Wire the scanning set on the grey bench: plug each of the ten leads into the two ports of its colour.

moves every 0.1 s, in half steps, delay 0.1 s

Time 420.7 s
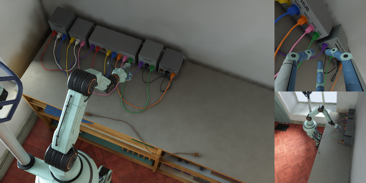C564 R487898475547555569588460473033t500475647i521512647m479512647e441786397

R558502416498524504500
R558504416498522501500
R558504413498522501500
R556502414497524503500
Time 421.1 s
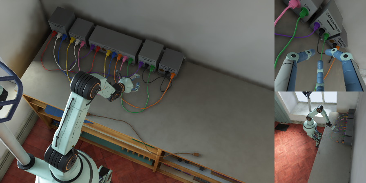C564 R500898456556557560583462459034t500475647i521512647m479512647e446782391

R556502414497524503500
R558504413497524503500
R558504416497522503500
R558502413497524503500
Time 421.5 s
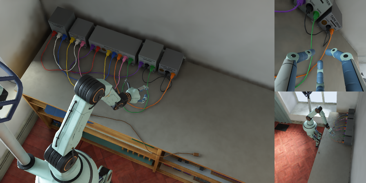C564 R512899437564559549575463446034t500475647i521512647m479512647e451780385

R558502413498524501500
R559502415498524501500
R558502416498522504500
R555502416498522504500
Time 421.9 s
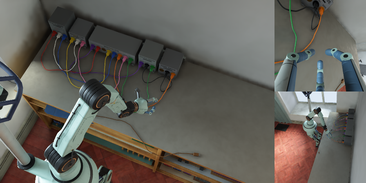C564 R525899418571561537566463434034t500475647i521512647m479512647e457779379

R558502413497524503500
R558504413497524503500
R559502415498524501500
R559502415498524501500
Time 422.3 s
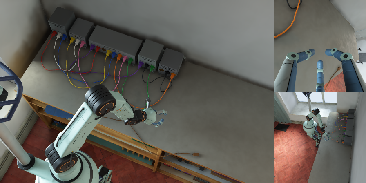C564 R537900400574563524555464425034t500475647i521512647m479512647e463779372

R556502414497522503500
R556502414497522503500
R559502415497522503500
R559504415498524501500
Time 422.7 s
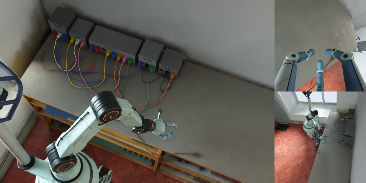C564 R550901381576565510542464417034t500475647i521512647m479512647e469780366

R556506417498524501500
R560514419497524503500
R559526427498520504500
R552540449498516501500
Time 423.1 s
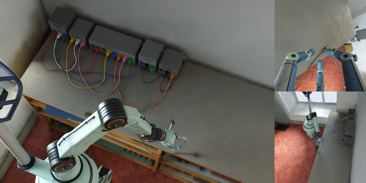C564 R563902362575566496528463411034t500475647i521512647m479512647e476784359

R541546471498510501500
R524540488500506500500
R512526495
hold
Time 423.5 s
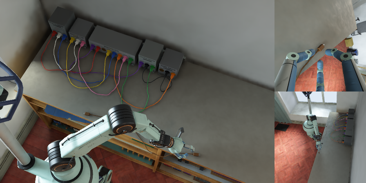C564 R572911354573567490521463409034t500475647i521512647m479512647e485793357

R501502502
hold
R500500500
R504500499
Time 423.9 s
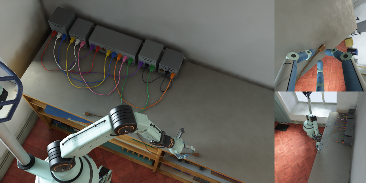C564 R573913354574567489520463409034t500475647i521512647m479512647e486794357

R519502495
R536506491
R544512490498498501500
R539516491
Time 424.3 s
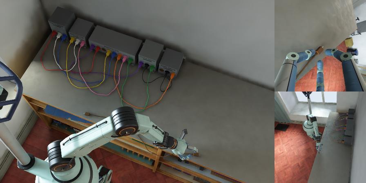C564 R578913353574567489520463409034t500475647i521512647m479512647e487796356

R526522494500498500500
R513524497
R504520499
R503514500
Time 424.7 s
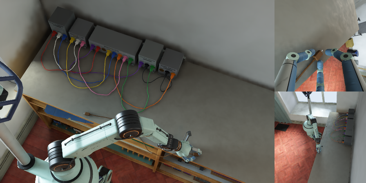C564 R583918352573567490522463410033t500475647i521512647m479512647e491802355

hold
hold
Rt500510501i490494500m510493500
hold
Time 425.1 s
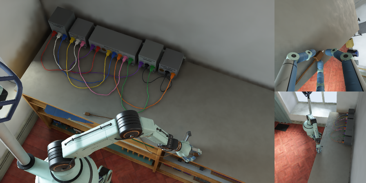C564 R583919352574567490522463410031t500478646i521512647m480513647e492803355

Rt500504498i493496497m506495497
Rt500513492i482490488m518488487
Rt500521486i475485479m528482477
Rt500517491i484491489m520485486
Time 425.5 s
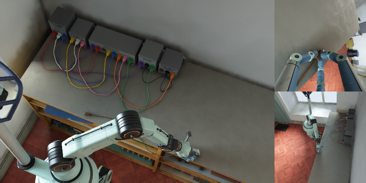C564 R583919352574567490522463410009t500485645i506503641m488510645e492803355

Rt500517491i490494494m520483485
Rt500520488i490494494m524481481
Rt500517490i494496497m522483483
Rt500520488i491495495m525481480
Rt500523486i488494493m527479477
R501498502t500525484i486492490m530477473
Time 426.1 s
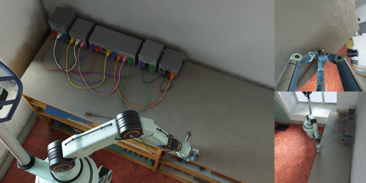C564 R583919352574567490522463410006t500486645i502501638m487510646e492803355

R504494507
R507482518500498500500t500522486i489494493m527477476
R510468528499494498500t500517490i495498498m521480483
R514456545499488498500
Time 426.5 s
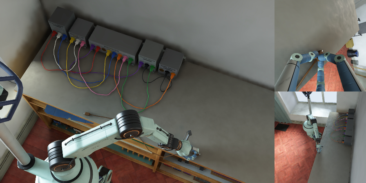C564 R584918353574567491522463410006t500486645i502501638m487510645e491802356

R518450566497480497500i496498498
R518454584497474497500m521479482
R517464595498470494500
R508478600498470494500
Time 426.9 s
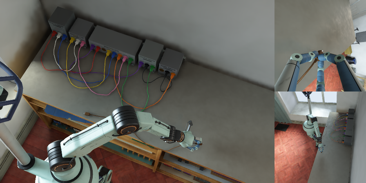C564 R587908367576565500533461414006t500486645i502501638m487510646e488798359

R497484606498468494500t499518490i497499500m521478482
R480490602497468497500t499518489
R464492597497468497500t499520488i495498498m522477479
R450494593498470494500t499522486i492496495m525476476
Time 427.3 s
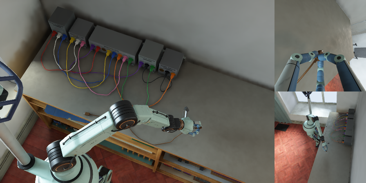C564 R587904390576563516551458425006t500485645i502501639m486509646e485798365

R439496589498470494500t499522486i493496495m524476477
R435498585497468497500t499519489i497499499m521478481
R434498583497468497500t499520488i496498498m522477479
R434498583499468496500t499523486i493496496m526475476
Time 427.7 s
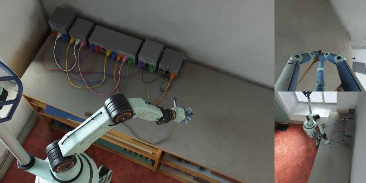C564 R574903410573561532565454439006t500486645i502502639m486509646e480795371

R434498583498468494500t499522486i494497496m525475476
R434498583496470495500t499523485i493497496m526475475
R435498585497470497500t499522486i495498497m524475476
R434498586499468496500t499519488i499500500m521476480
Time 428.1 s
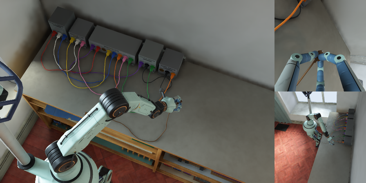C564 R560902428566559546575450456006t500486645i502501639m487509646e475793377

R435498585499468496500t499521487i497499499m523475478
R435498585496468495500t499521487
R435498585496468495500t499520488i499500500m522476479
R440502584497470497500t499520488i500501501m521476479
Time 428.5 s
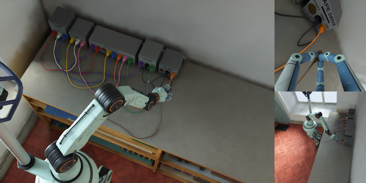C564 R545902447556558559581447476006t500486645i502502639m486509646e470793383

R445510587499470496500t499520488m521475479
R460520583499474496500t499520488
R481530571499482498500t499521487i497499499m523475478
R498532548499490498500t499524484i493496496m526473474
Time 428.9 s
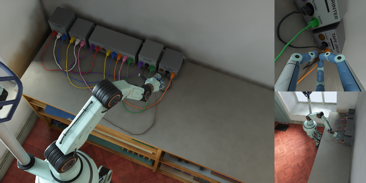C564 R533904466544557569582444494007t500486645i503503641m487509645e467797389

R505526527t499526482i490494493m528472470
R505512512t499525483i492495495m527472472
R501504504t499519489i499500500m520476481
Rt499518489
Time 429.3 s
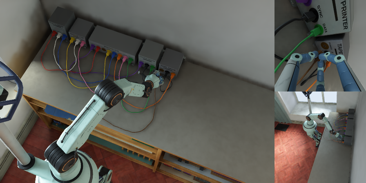C564 R533909473541558570582443498007t500486645i503502640m487509645e468804393

Rt499520488m522475479
R502500499t499520488
R503500503503500500500t499520488i499499499
R503502510504500499500t499520488
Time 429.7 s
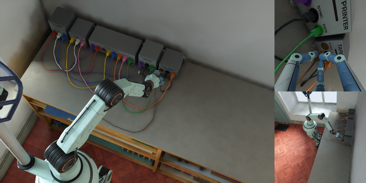C564 R533909473541558571582443498007t500486645i503503641m487509645e469804393

R504504515504500499500t499520488
R506504516506500498500t498520488
R504502515t498520488i499499500
R503502510503500500500t500518491i488492491m524485484
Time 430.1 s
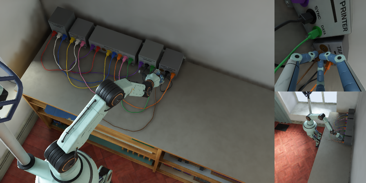C564 R534910476542555573582442496007t500486645i503503641m487509645e469807394

R505502509
R506502508
R505502509
R504502507
